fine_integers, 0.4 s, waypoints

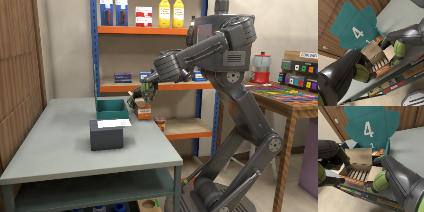R 380 -105 44, 0 79 -61, 100 0 0, 54, tips 15 12 124, 23 81 126, 6 81 125, -10 43 56, -22 41 51. L 348 -48 93, 7 12 -99, -100 1 -7, 9, tips 15 -30 125, 15 -63 126, 6 -44 74, -10 -40 66, -22 -40 59. Base. Camera 593 1127 372, -24 -94 -26, -97 24 2
38036,-10469,4443,-16761,-16701,-8199,5427,1457,1198,12440,2325,8124,12562,628,8125,12520,-977,4305,5582,-2159,4147,5097,34812,-4786,9283,-21207,21280,506,874,1517,-2987,12469,1509,-6346,12567,633,-4376,7394,-992,-4016,6611,-2160,-3962,5918,0,0,0

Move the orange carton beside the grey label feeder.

37982,-10424,4321,-16814,-16764,-8082,3939,1455,2714,12260,2321,7433,12463,660,7333,12309,-991,4247,5595,-2081,4067,5190,34693,-4774,5496,-21234,21279,532,859,1441,-2992,12467,1535,-6272,12464,623,-4384,7328,-994,-3974,6581,-2154,-3969,5902,7,-11,3
